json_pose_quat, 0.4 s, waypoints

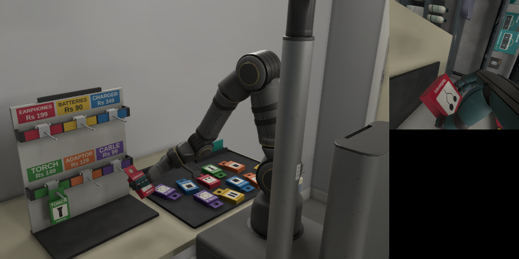R 425 181 159, 77 26 -59, -30 95 3, 51, tips 12 8 105, 18 71 105, 4 71 105. Base. Camera -415 714 682, 70 -63 -34, -67 -75 0
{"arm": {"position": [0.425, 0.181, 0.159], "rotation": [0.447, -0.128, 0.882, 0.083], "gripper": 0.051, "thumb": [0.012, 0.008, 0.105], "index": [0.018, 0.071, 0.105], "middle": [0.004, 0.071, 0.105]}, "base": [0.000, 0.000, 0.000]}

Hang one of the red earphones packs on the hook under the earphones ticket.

{"arm": {"position": [0.447, 0.307, 0.233], "rotation": [0.657, -0.072, 0.747, 0.066], "gripper": 0.036, "thumb": [0.013, 0.022, 0.103], "index": [0.018, 0.062, 0.105], "middle": [0.004, 0.066, 0.104]}}
